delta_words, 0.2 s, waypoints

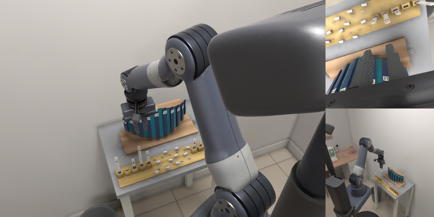R -112 755 703, 0 100 0, -95 0 -32, 21. Base. Camera 976, -3 68 73, 100 4 0

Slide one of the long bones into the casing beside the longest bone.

R left 14 down 47 near 32 tipnear 1 ccw 2 B500500500
